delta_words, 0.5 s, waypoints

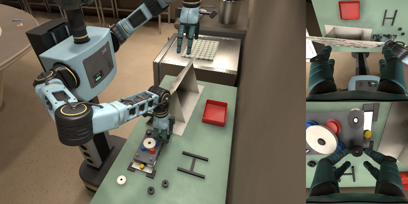R 21 668 526, 10 99 -4, 39 0 92, 33, tips 19 -25 131, 19 24 131, -19 24 131, -19 -24 131. L 121 328 704, 0 100 0, -37 0 -93, 112, tips 19 66 131, 19 -66 131, -19 -66 131, -19 66 131. Base. Camera 729, -3 67 75, 100 5 0

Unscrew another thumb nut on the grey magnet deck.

R right 0 tipaway 0 close 15t500509500i500495500m500492500r500508500 L right 0 tipaway 0 B500500500
